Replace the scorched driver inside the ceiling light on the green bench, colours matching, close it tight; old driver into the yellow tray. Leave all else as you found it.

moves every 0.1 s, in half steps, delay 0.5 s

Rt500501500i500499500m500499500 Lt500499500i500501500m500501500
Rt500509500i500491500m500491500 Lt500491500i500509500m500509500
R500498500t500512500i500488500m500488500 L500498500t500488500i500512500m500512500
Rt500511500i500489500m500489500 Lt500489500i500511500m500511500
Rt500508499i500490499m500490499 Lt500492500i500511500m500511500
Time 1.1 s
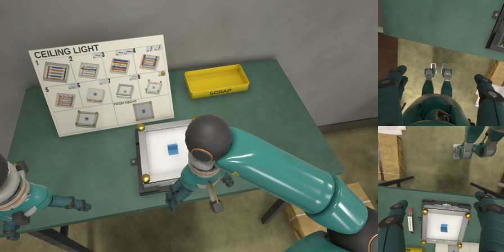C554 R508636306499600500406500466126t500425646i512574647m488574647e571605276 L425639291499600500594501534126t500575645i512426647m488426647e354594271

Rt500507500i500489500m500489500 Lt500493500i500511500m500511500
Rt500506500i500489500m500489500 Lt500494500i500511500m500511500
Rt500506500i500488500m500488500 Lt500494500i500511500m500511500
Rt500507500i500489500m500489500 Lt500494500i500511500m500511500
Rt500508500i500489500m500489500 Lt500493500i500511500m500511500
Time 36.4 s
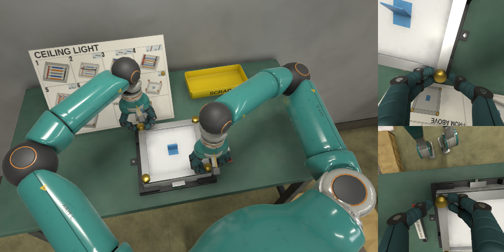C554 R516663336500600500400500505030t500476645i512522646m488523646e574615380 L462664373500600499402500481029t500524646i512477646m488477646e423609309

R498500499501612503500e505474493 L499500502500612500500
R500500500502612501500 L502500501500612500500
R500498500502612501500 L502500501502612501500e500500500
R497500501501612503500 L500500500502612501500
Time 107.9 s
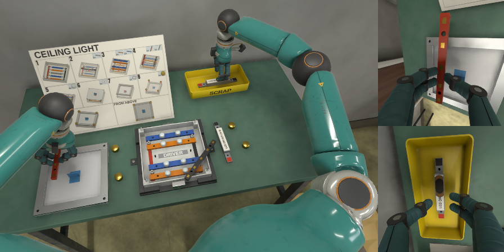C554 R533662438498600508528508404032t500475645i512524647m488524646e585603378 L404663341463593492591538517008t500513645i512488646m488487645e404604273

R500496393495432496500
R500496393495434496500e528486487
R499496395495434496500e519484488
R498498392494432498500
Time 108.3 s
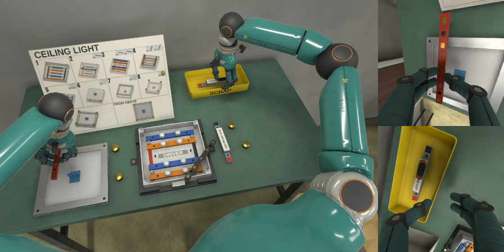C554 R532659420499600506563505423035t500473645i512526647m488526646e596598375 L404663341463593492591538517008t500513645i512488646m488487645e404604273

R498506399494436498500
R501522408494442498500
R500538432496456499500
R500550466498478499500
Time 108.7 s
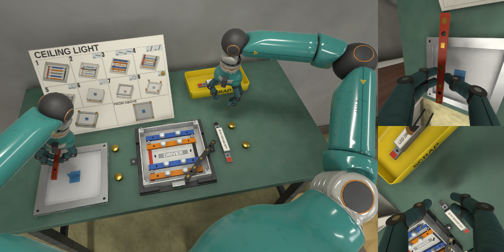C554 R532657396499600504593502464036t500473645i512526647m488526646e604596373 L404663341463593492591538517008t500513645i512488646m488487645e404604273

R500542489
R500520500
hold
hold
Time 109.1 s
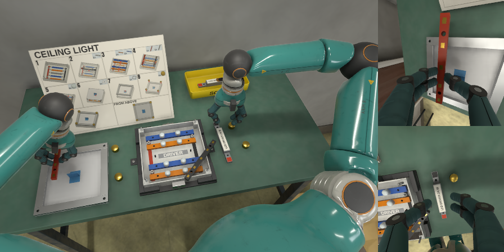C554 R532659374500600501599500512036t500473645i512526647m488526646e606595372 L404663341463593492591538517008t500513645i512488646m488487645e404604273

R500500500
R499508502t500502499i500497499m500498499e498498499
R497522501497502501500t500506498i500495498m500496499e495504502
R497530501t500502500i500498500m500499500e496510505
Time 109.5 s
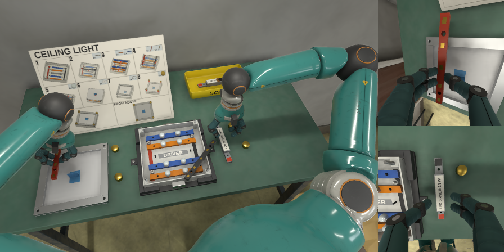C554 R532667369500600501598500522036t500473645i512526647m488526646e605598373 L404663341463593492591538517008t500513645i512488646m488487645e404604273

R499530502t500504500i500497500m500498500
R500526500t500497501i500502501m500501501
R498526499
R500520500
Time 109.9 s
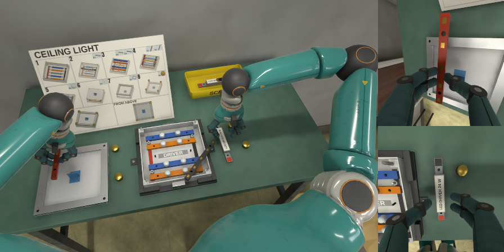C554 R531669369500600500598500521032t500475645i512524646m488524646e605598373 L404663341463593492591538517008t500513645i512488646m488487645e404604273

R500510500
R500502500 Li500524489m500521491
hold
Rt500504500i500495500m500495500
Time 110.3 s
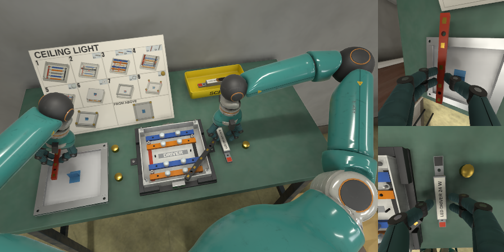C554 R531675370500600499598500521031t500476645i512523647m488524646e604601375 L404663341463593492591538517008t500513645i512488646m488487645e404604273

hold
Rt500504500i500495500m500495500
Rt500504500i500495500m500495500
Rt500504500i500495500m500495500
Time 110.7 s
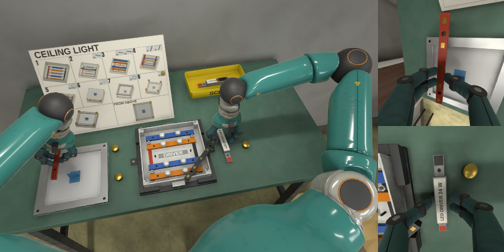C554 R531677370500600499598500521033t500474645i512524647m488524647e604601375 L404663341463593492591538517008t500513645i512488646m488487645e404604273

Rt500504500i500494500m500495500
Rt500501500i500499500m500499500
Rt500506498i500495498m500495498
Rt500513495i500491496m500491496
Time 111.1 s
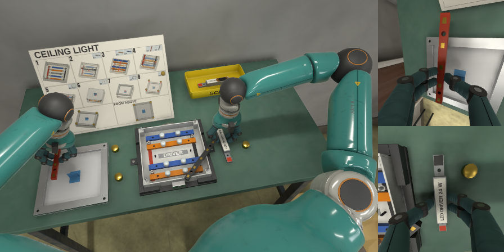C554 R531677370500600499598500521024t500478645i512519647m488520647e604601375 L404663341463593492591538517008t500513645i512488646m488487645e404604273

Rt500517493i500488495m500488495
hold
Ri500488496m500488496
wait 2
R500474500
R498446499500502500500
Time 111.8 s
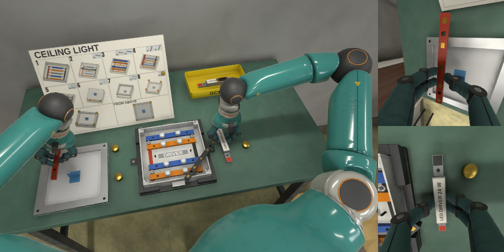C554 R531677370500600499598500521018t500481645i512516647m488516646e604601375 L404663341463593492591538517008t500513645i512488646m488487645e404604273

R493418497500510500500
R479408494500522500500e484456485
R447432482503556499500e448452491
R416464473503590499500e412458495
R401488467500604500500e398466493
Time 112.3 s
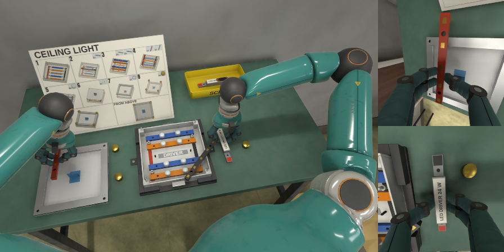C554 R531675370500600499598500521018t500481645i512516647m488516647e604601375 L404663341463593492591538517008t500513645i512488646m488487645e404604273

R399496466502608501500e394468486
R399498466502612501500e393470479
R403502468502608501500e397476472
R413510471502596501500e409484470
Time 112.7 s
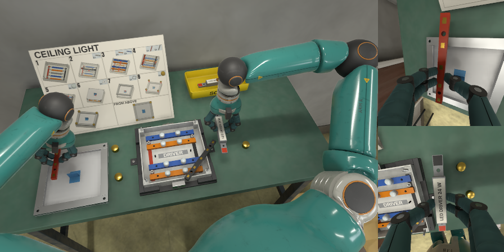C554 R525658368500600500600500499018t500481645i512516647m488516647e599592372 L404662341463593493591538517008t500513645i512488646m488487645e404603273

R428524475502578501500
R460536487501546503500
R485542494501518503500
R500530500
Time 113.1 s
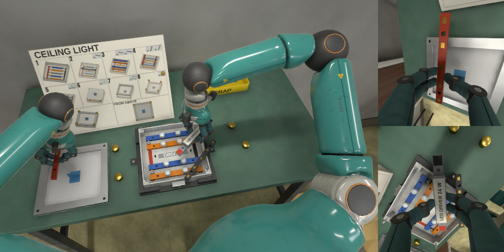C554 R503656360500600500569499427018t500481645i512516647m488516647e576585369 L404663341463593492591538517008t500513645i512488646m488487645e404603273

R502510501500500500500
hold
Lt500470481m500521491
R500502500
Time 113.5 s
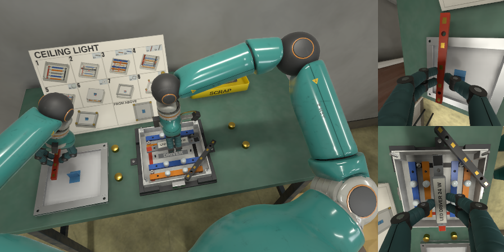C554 R488663355500600500517500402018t500481645i512516647m488516647e559585365 L404663341463593492591538517008t500513645i512488646m488487645e404604273

R500512500497500503500
R500524500494500504500
R500524500
R500522500
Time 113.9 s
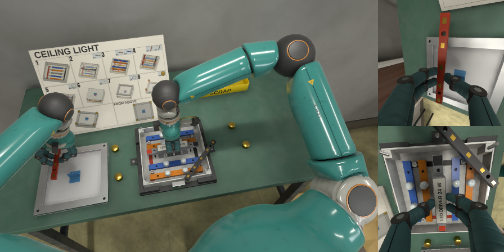C554 R488665355500600500517500401018t500481645i512516647m488516647e559586365 L404663341463593493591538517008t500513645i512488646m488487645e404604273

R498518499
R500514500
R500514500
R500512500
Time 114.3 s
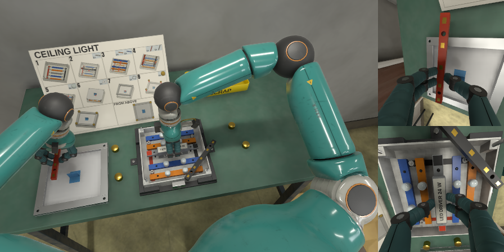C554 R488669355498600497517498401018t500481645i512516647m488516647e559587366 L404663341463593492591538517008t500512644i512488646m488487646e404604273

hold
hold
R500502500t500512496i500490497m500491497
Rt500504499i500497499m500497499
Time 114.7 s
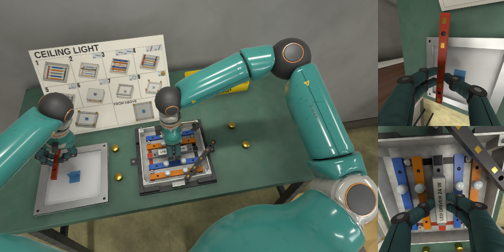C554 R488673355498600497517498401018t500481645i512516647m488516647e558590367 L404663341463593492591538517008t500512644i512488646m488487646e404604273

Rt500499500i500501500m500501500
Rt500498500i500502500m500502500
Rt500497500i500503500m500503500
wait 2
Rt500501500i500503500m500502500
R500496500t500501500m500502500
R500478500t500500501
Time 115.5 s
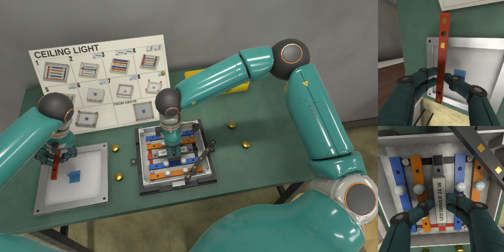C554 R488674355498600497517498401022t500479645i512518647m488518647e558590367 L404663341463593492591538517008t500512644i512488646m488487646e404604273

R501454498498498499500t500499500
R510434491496488494500
R523426485493474491500t500501500i500499500m500499500
R540450474487452484500t500505499i500496499m500496499e512486496
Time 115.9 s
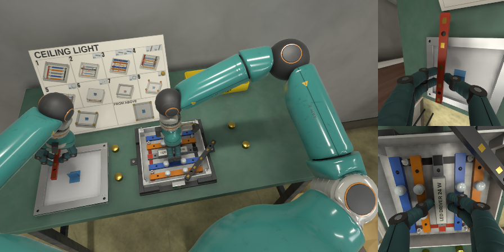C554 R488674355498600497517498401026t500478645i512521647m488521647e558590367 L404663341463593492591538517008t500512644i512488646m488487646e404604273

R554484465478434479500t500503500i500497500m500497500
R561500459472428479500t500505499i500495499m500495499
R558506460471430480500t500499500i500499500m500501500
R546518470476446484500t500499500m500501500
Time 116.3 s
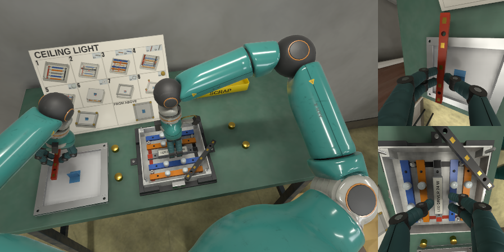C554 R489663354501600495523495403027t500477645i512522647m488521647e560587366 L404663341463593492591538517008t500512644i512488646m488487646e404604273

R529528481482466491500m500501500
R514520492491484496500
R503508497
hold
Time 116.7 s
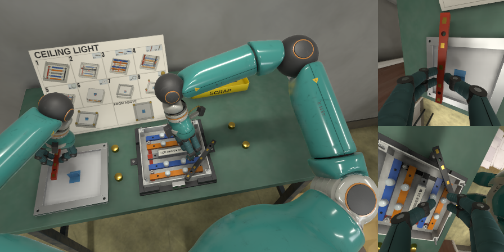C554 R503659345522596483568472432019t500482645i512518646m488517646e562589369 L404663341463593492591538517008t500512644i512488646m488487646e404604273

R500500500
R500502500
R500510500498500499500
R500520500
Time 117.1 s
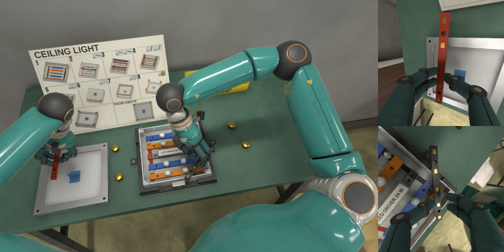C554 R507663342529594479576465446021t500480645i512518646m488519646e562593370 L404663341463593492591538517008t500512644i512488646m488487646e404604273

R500522500
R500520500
R500518500
R500518500
hold
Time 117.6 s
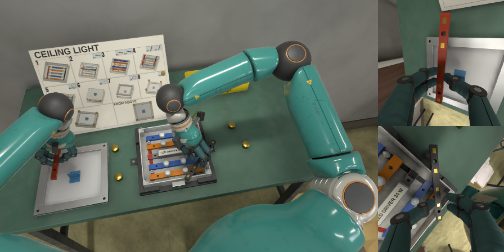C554 R507664342529593479576464446021t500480645i512518646m488519646e561595371 L404663341463593492591538517008t500512644i512488646m488487646e404603273

hold
Rt500503500i500496500m500497500
Rt500504500m500496500
Ri500495500m500496500
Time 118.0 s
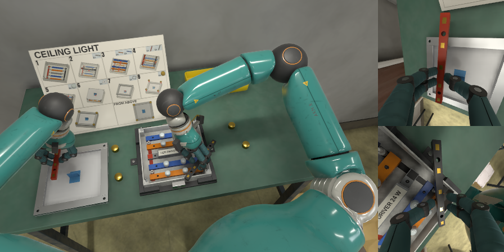C554 R507668342529593478576464446021t500480645i512518646m488519646e561597371 L404663341463593492591538517008t500512644i512488646m488487646e404603273

Rt500504500i500495500m500496500
Rt500502500i500495500m500496500
Rt500499500i500501500m500496500
Rt500506498i500495498m500496499
Rt500514494i500489495m500491496
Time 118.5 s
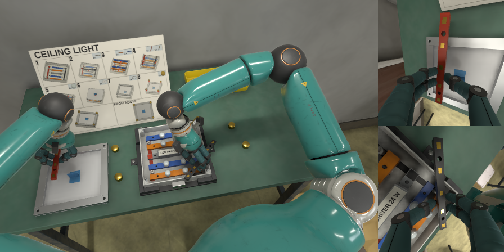C554 R507669342529593479576464446016t500483645i512515647m488516646e560597372 L404663341463593492591538517008t500512644i512488646m488487646e404603273

Rt500520491i500485493m500487494
Ri500486494
hold
hold
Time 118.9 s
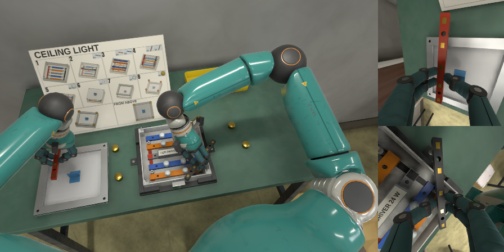C554 R507669342529593479576464446014t500483646i512514647m488514647e560597372 L404663341463593492591538517008t500512644i512488646m488487646e404603273

R500488500
R500476500500498500500
R500470506502488501500
R499472515501472503500
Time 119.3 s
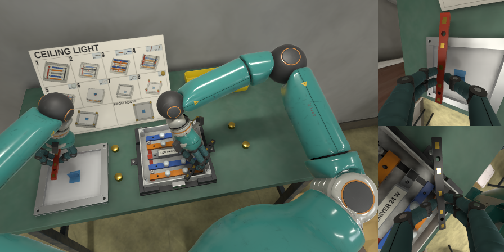C554 R507669342529593479576464446009t500486645i512512646m488512646e560597372 L404663341463593492591538517008t500512644i512488646m488487646e404603273

R497482525500446504500e490490492
R496494533501426503500
R497502537503418499500
R497508535501422496500
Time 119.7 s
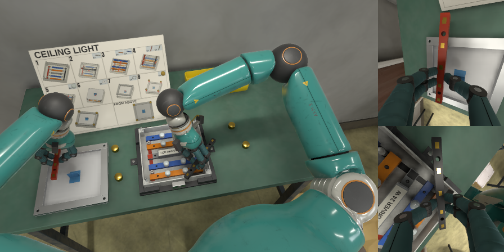C554 R507667342529593479576464447009t500486645i512512646m488512646e561596371 L404663341463593492591538517008t500512644i512488646m488487646e404603273

R500520523500448496500
R500528511499476497500
R500522504500492500500
R500508500
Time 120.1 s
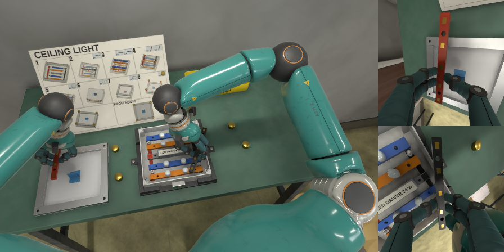C554 R507663347532594491592467478009t500486645i512512646m488512646e559594370 L404663341463593492591538517008t500512644i512488646m488487646e404603273

hold
hold
R502510501
R504522500499502502500
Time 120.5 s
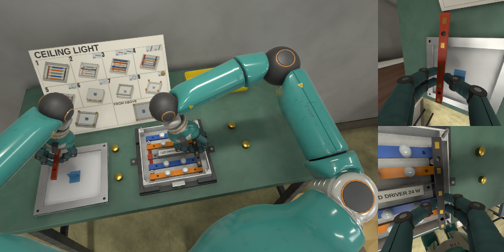C554 R507667353535594505592465515009t500486645i512512646m488512646e556598370 L404663341463593492591538517008t500512644i512488646m488487646e404603273

R504522500
R502518501
R500516500
R500514500
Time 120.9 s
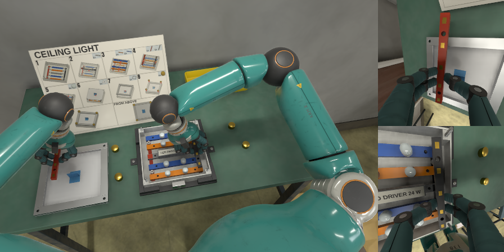C554 R507668353534594506592465516009t500486645i512512646m488512646e556598371 L404663341463593492591538517008t500512644i512488646m488487646e404603273

R500508500
hold
Lt500470480i500524489m500520492
hold
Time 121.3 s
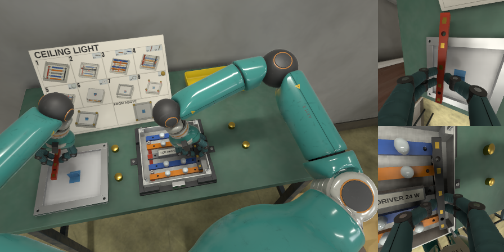C554 R507673353534594505593466515009t500486645i512512646m488512646e557601372 L404663341463593492591538517008t500512644i512488646m488487646e404603273

Rt500514494i500490497m500491497
Rt500505498i500497499m500497499
Rt500499500i500501500m500501500 Li500525488m500522491
R498500499t500498500i500502500m500502500
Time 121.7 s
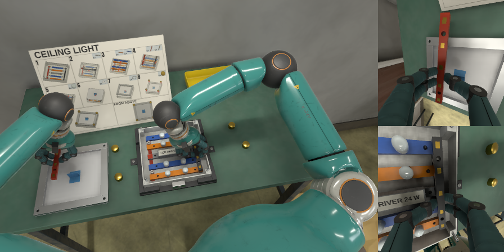C554 R507674353534594505593466515009t500486645i512512646m488512646e557602372 L404663341463593492591538517008t500512644i512488646m488487646e404603273

Rt500496500i500503500m500503500
Rt500496500i500503500m500503500
Rt500496500i500503499
Rt500496500m500503499
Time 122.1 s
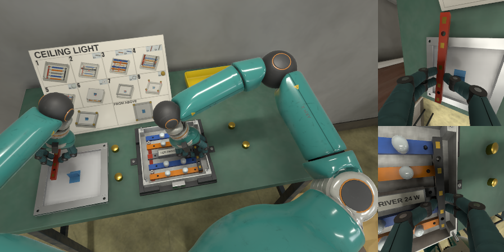C554 R507674353534594505593466515011t500485645i512513646m488514646e557602372 L404663341463593492591538517008t500512644i512487647m488486646e404603273

Rt500496501i500503500
Rt500496501m500503500
Ri500503501
Rm500503501 Lt500472482m500523490
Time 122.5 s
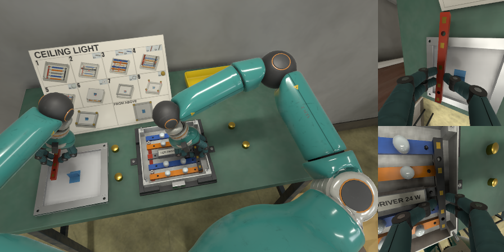C554 R507674353534594505593466515015t500483644i512515646m488516646e556602372 L404663341463593492591538517008t500512644i512487647m488486646e404603273

R498500499t500497501i500503501
R498494499
R500486500499500502500t500497501i500503501e506484496
R501476503497492507500i500501500m500500501e519482501
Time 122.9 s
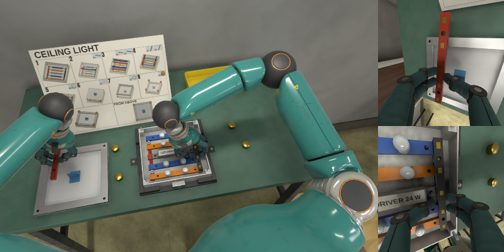C554 R507674353534594505593466515018t500481644i512516645m488517645e556602372 L404663341463593492591538517008t500512644i512487647m488486646e404603273

R500472506493482512500t500503500i500497500m500498501e533490508
R499480513490472522500t500504500i500496500m500497501e548494514
R500492517487462527500t500505500m500496500e561508521
R502496518489458528500t500505500i500496500m500495500e567512521
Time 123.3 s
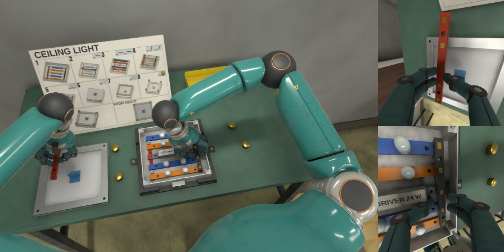C554 R507673353534594505593466515023t500479645i512519646m488519646e556602372 L404663341463593492591538517008t500512644i512487647m488486646e404603273

R500500517493462525500t500505500i500496500m500495500
R498498510496478516500t500505500i500496500m500495500
R499500502498492506500t500505500i500496500m500495500
R500500500t500505500i500496500m500495500
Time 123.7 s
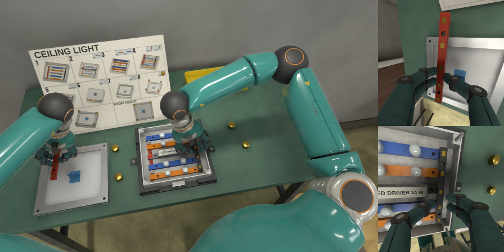C554 R506668355521598505592479532019t500481645i512517646m488518647e563599373 L404663341463593493591538517008t500512644i512487647m488486646e404604273

Rt500505500i500496500m500495500
R500500500500502500500t500505500i500496500m500495500
Rt500504500i500495500m500495500
Rt500501500i500498500m500499500
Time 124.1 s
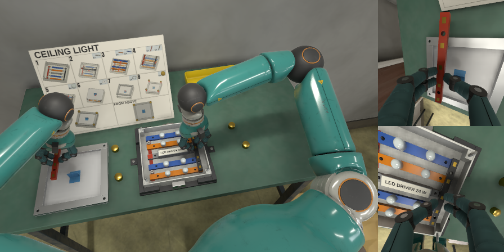C554 R506668358505600503585494552008t500487645i512512646m488512647e574601376 L404663341463593493591538517008t500512644i512487647m488486646e404604273

Rt500507497i500494498m500494497
Rt500518491i500487494m500486493
Rt500526483i500480489m500478488
R500502500t500520487i500485491m500483491
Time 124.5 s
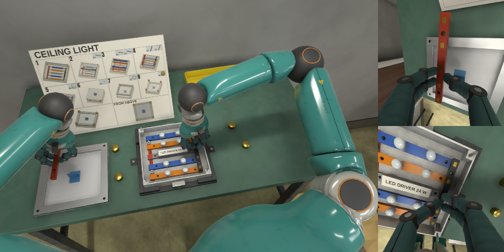C554 R506668358505600503585495552000t500493645i512507646m488506647e574601377 L404663341463593492591538517008t500512644i512487647m488486646e404604273

R499508502t500512493i500491495m500489495
R499516504t500505497i500496498m500494497
R499516502t500499500i500501501m500499500
R500514500t500498500i500502501m500501500
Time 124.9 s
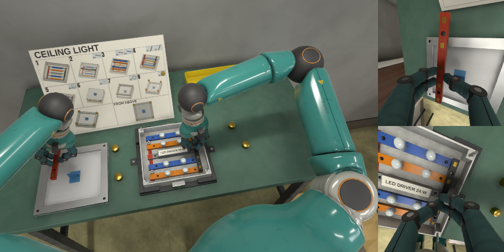C554 R506668358505600503585495552000t500498644i512504645m488503646e574601377 L404663341463593492591538517008t500512644i512487647m488486646e404604273

R500512500t500504498i500498499m500497499
R500516500t500515491i500489494m500488494
R500520500t500525484i500480489m500480489
R500524500t500525483i500480489m500479488
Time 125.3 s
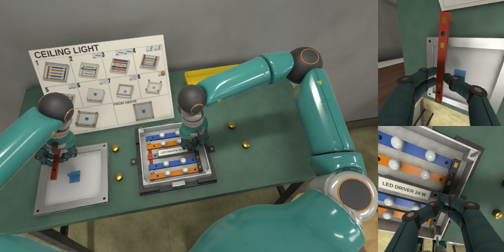C554 R506671359505600503585494552000t500497644i512504645m488502645e574603377 L404663341463593492591538517008t500512644i512487647m488486646e404604273

R499528497t500523485
R497532497m500480490
hold
hold
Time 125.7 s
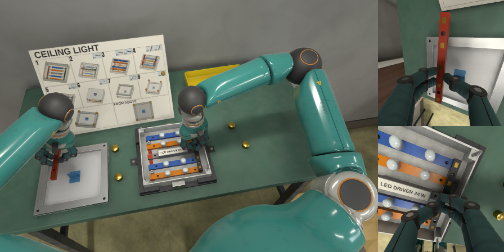C554 R506671359505600503585494552000t500499642i512503644m488502644e574603377 L404663341463593493591538517008t500512644i512487647m488486646e404604273

R495510496t500518488i500485492m500484492 L519502505
R497486497t500504496i500496498m500496498 L543502506
R501448498t500487503i500510502m500510502 L564500507
R512418502t500488504i500508503m500509503e522456487 L577498506501500498500
R545432511499500502500t500481504i500515503m500516503 L583498506
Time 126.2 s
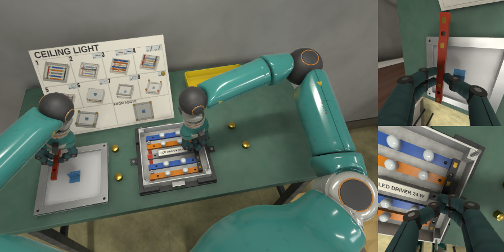C554 R506671359504600504585494552000t500502641i512502643m488501643e574603377 L404662341463593493591538517008t500512644i512487647m488486646e404604273

R576462518t500479503i500518502m500519502 L583500508t500472483i500525487m500524489
R594484523497500503500t500484500 L584502508499500497500e523488545
R598492522497502503500t500491500 L584502508e525488546
R597496520 L583500508e527490547
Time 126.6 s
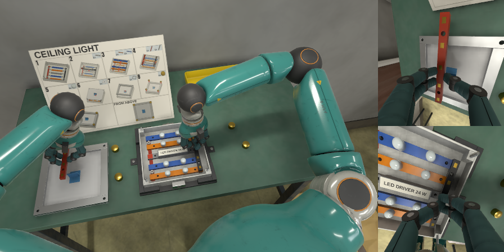C554 R506664359505600503585495552000t500497642i512505644m488504644e576599376 L414663342463593493591538517008t500512644i512487647m488486646e406603278

R595498521497500501500 L581502507501500498500e531492548
R594496523497500503500 L583500508e534490547
R592496522 L583500508e537490548
R575498516 L583500506501498498500
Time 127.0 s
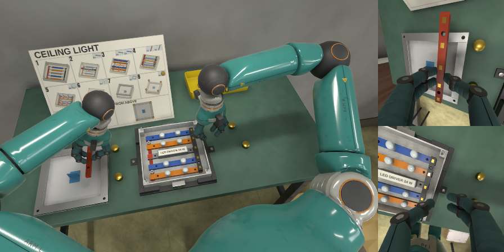C554 R523656363502600502585497552031t500475646i512523647m488523647e598598375 L433663343464593493591537517008t500512644i512487646m488486646e411601288

R555498512498500499500 L581502507
R528498506 L576504508499500497500
R507500503 L568508507
R500500500500500500500 L546520503
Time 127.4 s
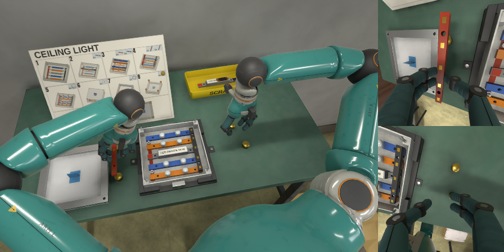C554 R544655367500600501586499551035t500473646i512525647m488525647e621601368 L451663344464593493592536517008t500512644i512487646m488487646e418599299

L521530501
R498500499 L504524501
L498510499501500498500
hold
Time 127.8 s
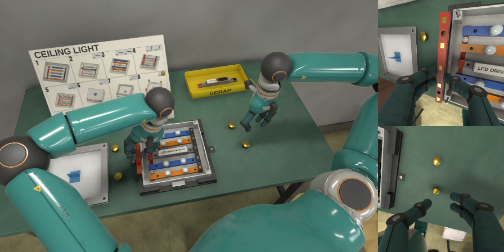C554 R554655369500600500586500551035t500473646i512525647m488525647e628602364 L468664346465594493592535518008t500512644i512487646m488487646e428598309

hold
L499510502497498501500
L499520502e508502507
L500522500497498501500e506504507
